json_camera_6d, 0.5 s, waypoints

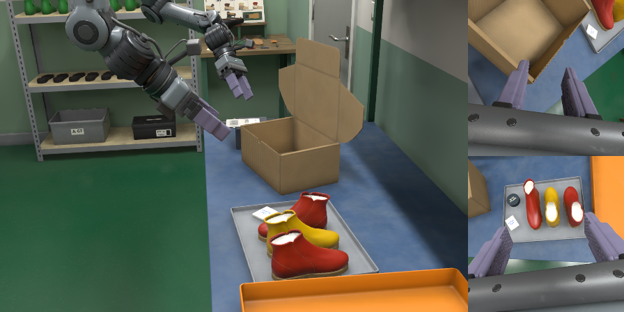R -36 -64 981, 72 55 42, 24 37 -90, 94. L 29 -190 1552, 39 88 -28, -57 -1 -82, 44. Base. Camera 653, -4 -92 -39
{"right": {"position": [-0.036, -0.064, 0.981], "rotation": [0.648, -0.749, -0.136, 0.244, 0.373, -0.895], "gripper": 0.094}, "left": {"position": [0.029, -0.190, 1.552], "rotation": [0.721, -0.482, -0.498, -0.573, -0.012, -0.819], "gripper": 0.044}, "base": [0.000, 0.000, 0.000]}

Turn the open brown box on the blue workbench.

{"right": {"position": [-0.035, -0.064, 0.981], "rotation": [0.648, -0.749, -0.136, 0.244, 0.374, -0.895], "gripper": 0.094}, "left": {"position": [0.066, -0.097, 1.458], "rotation": [0.332, -0.260, -0.907, -0.906, 0.179, -0.383], "gripper": 0.044}, "base": [0.000, 0.000, 0.000]}
